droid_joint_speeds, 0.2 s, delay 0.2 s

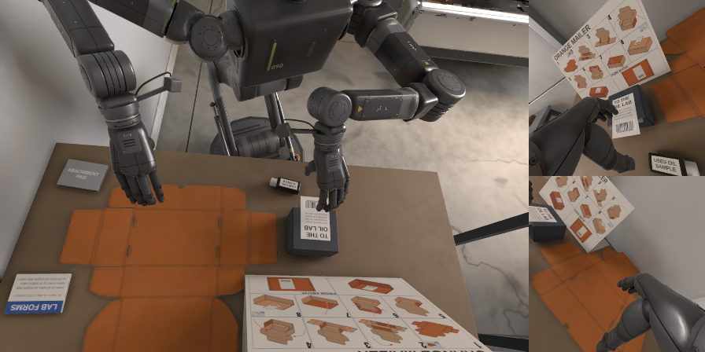R joints 54 128 -39 131 103 -48 24, 328 -435 984, 0 -2 -100, 100 -8 0, 96, tips 15 -12 123, 21 106 124, 4 106 125, -13 107 122, -28 104 102. L joints 100 7 -81 104 56 -99 87, 463 -82 924, 0 0 -100, -100 9 0, 83, tips 15 2 124, 21 -95 125, 4 -96 125, -12 -96 122, -28 -97 106. Torso joints 192. Base. Camera 639 -360 1570, -35 24 -90, 37 92 10

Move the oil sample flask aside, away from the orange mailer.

[0.18, 0.31, -0.78, -0.07, -0.27, 0.33, -0.12, 0.00, 0.000, 0.000, 0.000, 0.000, 0.000, 0.000, 0.000, 0.000, 0.000, 0.000, 0.000, 0.000, 0.000, 0.000, 0.000, -0.07, -0.18, -0.12, 0.22, -0.07, 0.22, -0.13, 0.37, 0.000, -0.017, -0.004, 0.000, 0.031, 0.000, 0.000, 0.035, 0.000, 0.000, 0.010, 0.000, 0.000, 0.010, 0.002, 0.004, 0.000, 0.000, 0.00]
